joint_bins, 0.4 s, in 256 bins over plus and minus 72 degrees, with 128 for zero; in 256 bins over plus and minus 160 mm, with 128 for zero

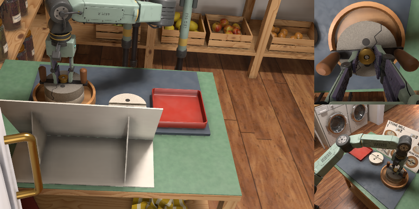R joints -15 109 86 71 73 99 -65, 780 -224 119, 0 0 -100, 14 -99 0, 31. Torso joints 520. Camera 1773 158 886, -77 -5 -64, -14 99 10

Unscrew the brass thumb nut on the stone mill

128 132 134 127 122 124 54 43 128
